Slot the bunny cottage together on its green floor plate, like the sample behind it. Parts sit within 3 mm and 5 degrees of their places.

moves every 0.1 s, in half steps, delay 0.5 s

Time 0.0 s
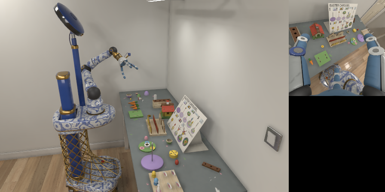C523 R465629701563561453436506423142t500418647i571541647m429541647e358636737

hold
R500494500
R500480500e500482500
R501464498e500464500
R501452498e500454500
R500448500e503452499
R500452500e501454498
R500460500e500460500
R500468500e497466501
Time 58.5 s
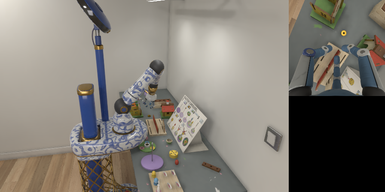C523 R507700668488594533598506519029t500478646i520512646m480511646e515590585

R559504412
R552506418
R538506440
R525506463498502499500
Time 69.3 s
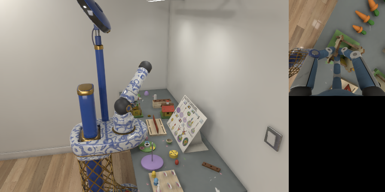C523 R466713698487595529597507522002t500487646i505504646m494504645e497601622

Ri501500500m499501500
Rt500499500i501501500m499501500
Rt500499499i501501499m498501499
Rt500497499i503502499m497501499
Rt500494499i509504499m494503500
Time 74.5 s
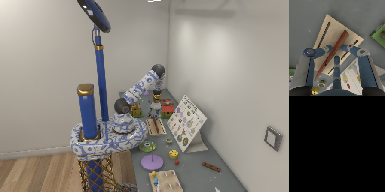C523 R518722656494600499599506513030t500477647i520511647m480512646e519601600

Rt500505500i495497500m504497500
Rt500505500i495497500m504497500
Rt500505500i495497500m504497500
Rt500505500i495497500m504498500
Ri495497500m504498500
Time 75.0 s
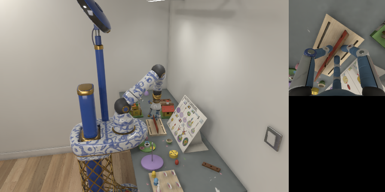C523 R518722656494600499599506513025t500480647i518510647m482511646e519601600

Rt500500499i494496499m504498500
Ri494496499m502498500
Rt500504498i496497497m503498498
Rt500510497i492495495m507496496
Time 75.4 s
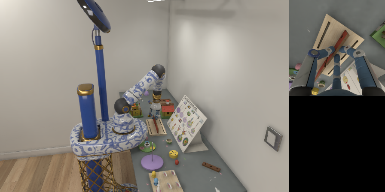C523 R518722656494600499599506513013t500486647i512507647m486508647e519601600

Rt500514494i488492491m511493492
Rt500513494i488490491m511492493
hold
hold
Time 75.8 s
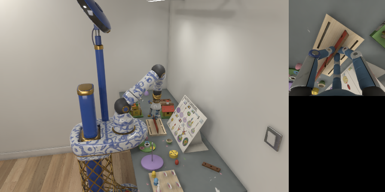C523 R518722656494600499599506513008t500486647i508505648m490506647e519601600

R500490500
R500476500
R501458498503496497500
R501442498510490493500
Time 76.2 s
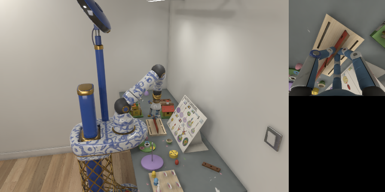C523 R517722656494600499599506513003t500489647i505506646m493506645e519601600

R498434504514484489500e473452462
R498438510517478486500
R504452526518474484500
R505466544518472484500
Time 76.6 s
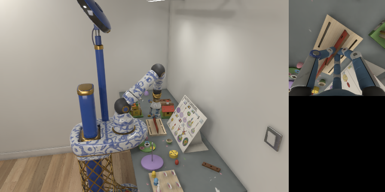C523 R517719656494600499599506513003t500488647i505505646m493505645e518600599

R503476556516470483500
R503480563514468484500t500513493i490490492m509493494
R497480562511466485500
R490480561508464486500
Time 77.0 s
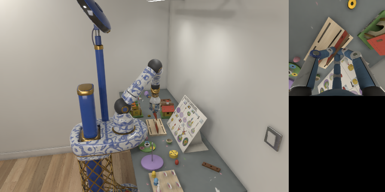C523 R518706658503599510596495527003t500488647i505505646m493505645e513590592

R480482559506464487500
R473482556505464489500i491490493e504514519
R462480551502464490500
R455480543501464492500
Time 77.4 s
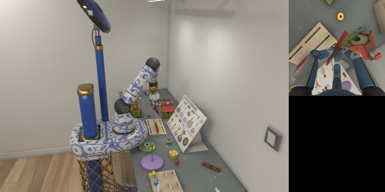C523 R518701671510597522586480546003t500489647i505505646m493505645e509588593

R447480540501462492500
R442480538501462492500
R439480534501462492500
R441482530501464492500
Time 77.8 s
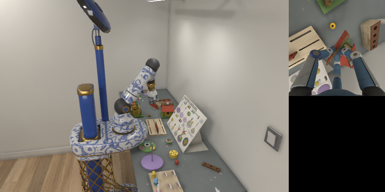C523 R514697683512595529569471567003t500489647i505505646m493505645e509590598

R441486530501464492500
R441492530502462495500
R441502530504462495500e503520523
R442512531509462495500e504524526
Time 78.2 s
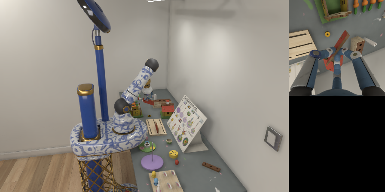C523 R502692692509594532546467583003t500489647i505505646m493505645e508592602

R446526533511464496500i492489494m508493495
R449534532512464497500
R456544531513466499500
R464552528513470499500
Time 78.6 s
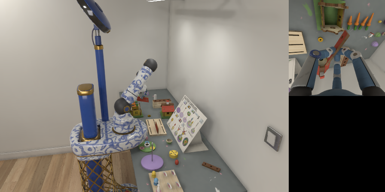C523 R489690699504593535519465591003t500489647i505505646m493505645e506593606

R476546520511480500500
R486534511506488501500
R494516504
R500504500502498501500t500514493i492489493
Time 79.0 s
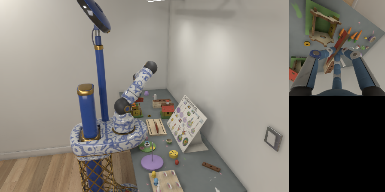C523 R477696706497590542493457590003t500489647i505505646m493506645e506599612

hold
hold
R500500500
hold
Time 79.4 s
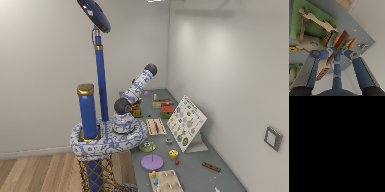C523 R472705710490588547481452586003t500489647i505505646m493506645e507605618

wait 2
R499500497
R499504497t501515492m507493495
R500506496
R502508495
R502508495
R501508494
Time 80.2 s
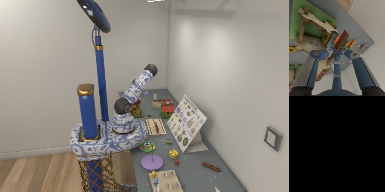C523 R472705710490587547481452585003t500489647i505505646m493506645e507605618

R501506494e504502500
R501506494e505502498
R501506494
R500506496
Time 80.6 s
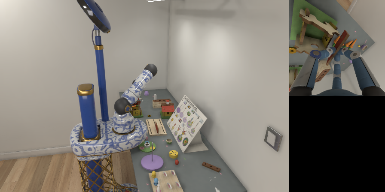C523 R472706709490587547481451585003t500489647i505505646m493506645e507605618

R502504496
hold
hold
hold
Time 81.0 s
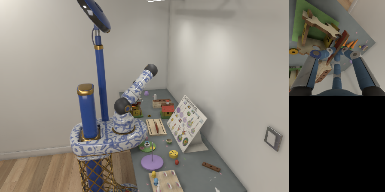C523 R472708708490587547481452585003t500489647i505505646m493506645e507605618

R500500500496502500500t500513493i494490495m504495497
R500500500491504500500t500511494i496491496m502496498
R500502500486502498500t500510495i497492496m501497499
R500504500484502497500t500509496i497493497
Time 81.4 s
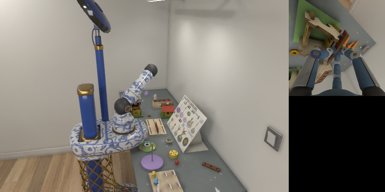C523 R473709707490587547481451585003t500489647i505505646m493506645e507605618

R500504500482500496500t500508496m501497499
R501504498482500496500i498493497
R501506498484500497500t500508496i498493498m503496498
R500504500486500498500t500506497i496494497
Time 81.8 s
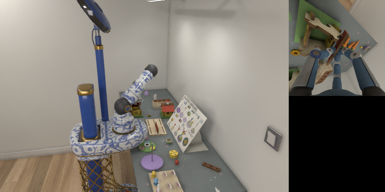C523 R473709707490589545483454587003t500489647i505505646m492506645e507606619

R500504500490500498500
hold
hold
hold
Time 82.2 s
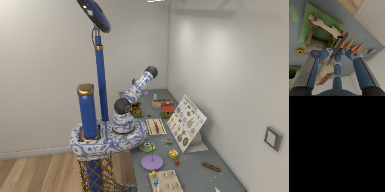C523 R473709707493594534482465592005t500488647i505507646m492507646e507610621

Ri497494497
Rt500504498i500496498m500497499
Rt500499499i505499500m496499501
Rt500496499i509501500m493501501
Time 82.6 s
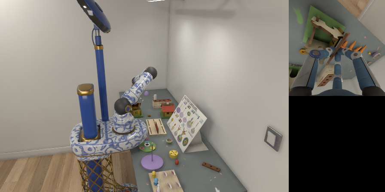C523 R473710707494596528482472594006t500487647i505507646m492507646e507612623

Ri509501501m493501501
Rt500498499i508502501m493501501
Ri503501501m497501501
Rm499500500
Ri499500500m501500500
hold
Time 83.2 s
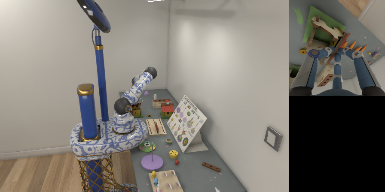C523 R473710706494596527482472594010t500485647i509507646m490508646e507612623

hold
R501498498
R499496497
R499492497
R502488496
R502480495
R501474492
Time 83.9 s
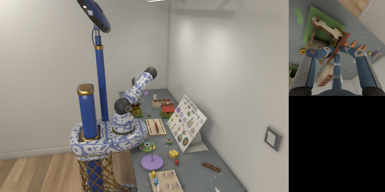C523 R473710706494596527482472594018t500483646i515509647m485508647e506612624

R506470487500504500500
R513468480500508500500t500497501i503502500m497502500
R525476469501518498500t500495501i505503500m495503500
R539486461501526498500t500495500
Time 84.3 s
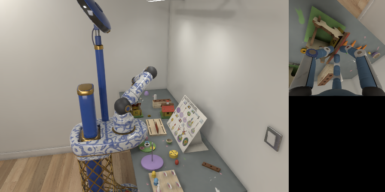C523 R473708706494596527482472594018t500483646i515509647m485508647e507611623

R552498457501532498500t500497500e504466462
R562504455502538501500e505470463
R568508456502538501500e503472464
R571510457502538501500e501476468
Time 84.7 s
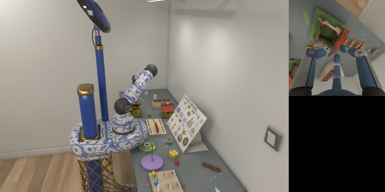C523 R475702702496596528486472595021t500481647i516509647m484509647e507606619

R577512460504538502500e505480469
R581510461504538502500e508484473
R584510463504538502500e510488474
R582510464503538503500
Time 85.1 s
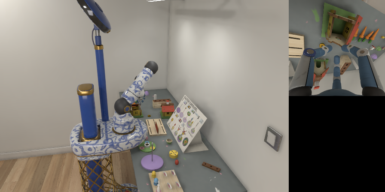C523 R487702693503595530510470595029t500477647i520512647m481511647e507598611

R582510462503538503500
R583510460503538503500
R578510458502536505500
R570510455501538507500
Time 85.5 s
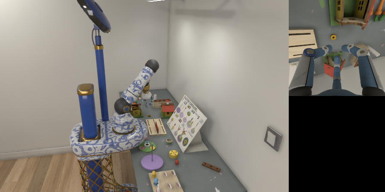C523 R504704685511595530536468588029t500477647i520512647m480511647e508594604

R560510448499538508500
R548510442498536510500
R533510436495534511500e513498466
R518510429494534513500
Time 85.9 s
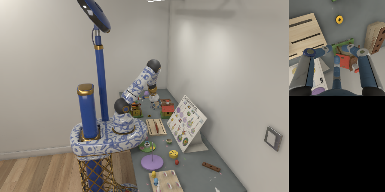C523 R522706677516594529560468573029t500477647i520512647m480511647e511592599

R500510421491534516500
R487510416488532517500
R474510412487530520500
R463510411484528521500
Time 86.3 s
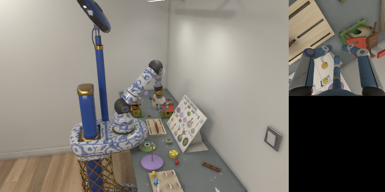C523 R534708665516596524580473554029t500477647i520512647m480511647e514592593

R457510411482526521500e500490465
R454510416483524519500e502492466
R463506435486518516500e501494474
R475504458491512511500
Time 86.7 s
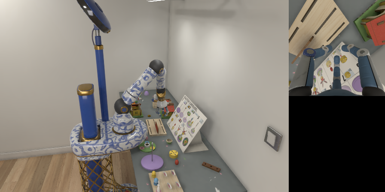C523 R533711648510599514593486534029t500477647i520512647m480511647e515590586

R487502481
hold
hold
hold
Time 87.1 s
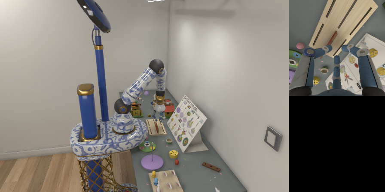C523 R524713629498600502599502517029t500477647i520512647m480511647e514588578

R500500500
hold
hold
R498508499
R498518499
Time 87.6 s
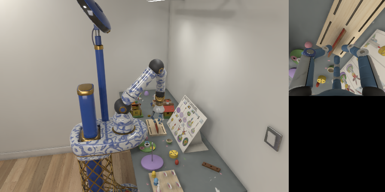C523 R522713625494600499599506513029t500477647i520512647m480511647e514587576

R498530499
R498536499
R497532501
R500522500
R500510500
hold
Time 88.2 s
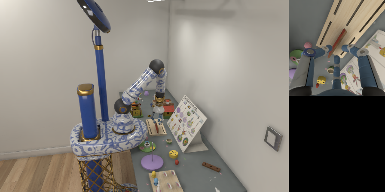C523 R521715625494600499599506513029t500477647i520512647m480511647e515588577

hold
Rt500503500i497498500m503498500
Rt500505500i495497500m505497500
Rt500505500
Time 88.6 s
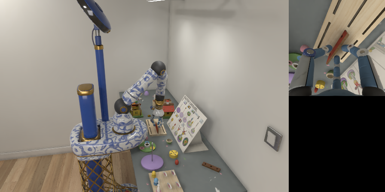C523 R521722625494600499599506513029t500477647i520512647m480511647e518591581

Rt500505500i495497500m505497500
Rt500505500i495497500m505497500
Rt500505500i495497500m505497500
Rt500505500i495497500m505497500
Ri495497500m505497500
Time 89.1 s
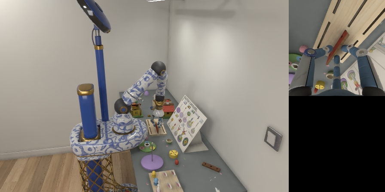C523 R521722625494600499599506513025t500480647i518510647m482510647e518591582

Rt500500499i494496499m501500499
Ri494496499
Rt500506498i496496497m505496497
Rt500511496i491494494m510493495
